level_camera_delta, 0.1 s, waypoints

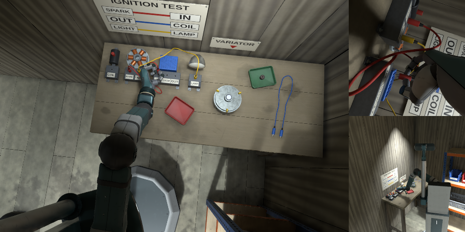R -71 1150 413, 66 43 61, -63 -12 77, 0, tips 16 35 106, 21 56 108, 6 46 62. Base. Camera 1222, -1 98 17, 100 1 0

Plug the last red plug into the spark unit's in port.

R500508502502502507499t503512494i499487492m500500500 B500500500
